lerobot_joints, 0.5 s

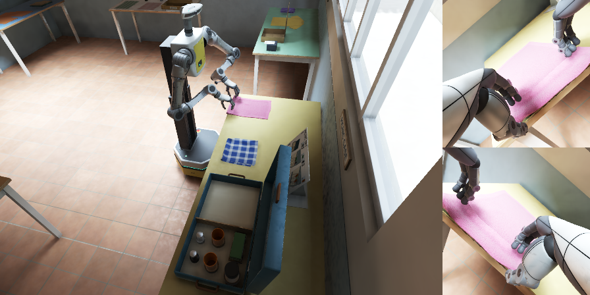R joints -10 26 -58 131 -29 -73 49, 359 -93 41, 14 2 -99, 97 19 14, 42, tips 14 22 134, 25 80 135, 7 80 135, -11 81 132. L joints 33 42 -104 132 -23 -92 101, 357 86 41, 14 -2 -99, -98 16 -14, 42, tips 14 -21 134, 25 -79 136, 7 -80 135, -12 -80 131. Torso joints 832. Base. Camera 819 -1765 1326, -22 67 -71, 96 26 -5
{"right_j1.pos": -10.2, "right_j2.pos": 25.5, "right_j3.pos": -57.7, "right_j4.pos": 130.8, "right_j5.pos": -28.6, "right_j6.pos": -73.4, "right_j7.pos": 49.2, "right_grip.pos": 40, "right_thumb_x.pos": 13.9, "right_thumb_y.pos": 21.8, "right_thumb_z.pos": 134.0, "right_index_x.pos": 24.7, "right_index_y.pos": 79.7, "right_index_z.pos": 135.2, "right_middle_x.pos": 6.8, "right_middle_y.pos": 79.6, "right_middle_z.pos": 135.5, "right_ring_x.pos": -11.3, "right_ring_y.pos": 80.5, "right_ring_z.pos": 131.5, "left_j1.pos": 33.3, "left_j2.pos": 41.8, "left_j3.pos": -103.5, "left_j4.pos": 132.4, "left_j5.pos": -22.6, "left_j6.pos": -91.9, "left_j7.pos": 101.4, "left_grip.pos": 41, "left_thumb_x.pos": 13.7, "left_thumb_y.pos": -21.2, "left_thumb_z.pos": 134.4, "left_index_x.pos": 24.8, "left_index_y.pos": -79.5, "left_index_z.pos": 135.8, "left_middle_x.pos": 6.6, "left_middle_y.pos": -79.9, "left_middle_z.pos": 135.4, "left_ring_x.pos": -11.6, "left_ring_y.pos": -80.2, "left_ring_z.pos": 131.3, "t1.pos": 831.6, "forward.pos": 0.0, "left.pos": 0.0, "turn_left.pos": 0.0}

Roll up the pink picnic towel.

{"right_j1.pos": -17.8, "right_j2.pos": 26.7, "right_j3.pos": -55.7, "right_j4.pos": 121.2, "right_j5.pos": -46.5, "right_j6.pos": -52.7, "right_j7.pos": 61.2, "right_grip.pos": 29, "right_thumb_x.pos": 14.9, "right_thumb_y.pos": 32.3, "right_thumb_z.pos": 132.0, "right_index_x.pos": 24.7, "right_index_y.pos": 74.5, "right_index_z.pos": 134.1, "right_middle_x.pos": 6.8, "right_middle_y.pos": 76.2, "right_middle_z.pos": 134.5, "right_ring_x.pos": -11.3, "right_ring_y.pos": 74.4, "right_ring_z.pos": 131.5, "left_j1.pos": 29.4, "left_j2.pos": 40.4, "left_j3.pos": -107.6, "left_j4.pos": 122.8, "left_j5.pos": -38.9, "left_j6.pos": -89.6, "left_j7.pos": 107.3, "left_grip.pos": 29, "left_thumb_x.pos": 14.9, "left_thumb_y.pos": -31.3, "left_thumb_z.pos": 132.4, "left_index_x.pos": 24.8, "left_index_y.pos": -73.1, "left_index_z.pos": 134.8, "left_middle_x.pos": 6.6, "left_middle_y.pos": -77.4, "left_middle_z.pos": 134.4, "left_ring_x.pos": -11.6, "left_ring_y.pos": -72.8, "left_ring_z.pos": 131.3, "t1.pos": 831.5, "forward.pos": 0.0, "left.pos": 0.1, "turn_left.pos": 0.0}
